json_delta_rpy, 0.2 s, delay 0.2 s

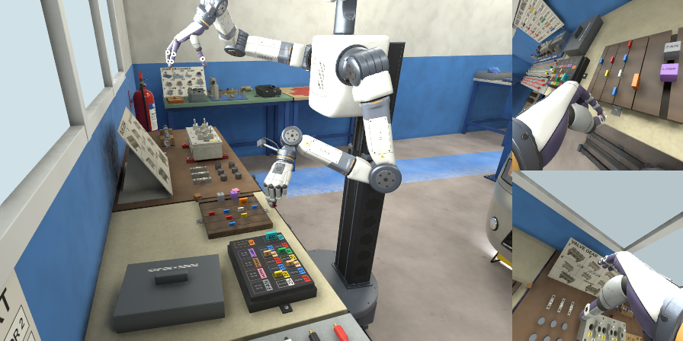R 595 -63 1261, 0 0 -100, 100 0 0, 96, tips 15 -12 123, 21 106 124, 4 106 125, -13 107 122, -28 104 102. L 352 232 841, 0 0 -100, -62 -79 0, 0, tips 15 -37 124, 16 -54 124, 7 -45 63, -10 -42 56, -22 -42 51. Base. Camera 579 1133 1352, -17 -90 -39, -98 19 0

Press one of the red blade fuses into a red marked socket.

{"left": {"position": {"x": 0.2, "y": 44.8, "z": 4.8}}}
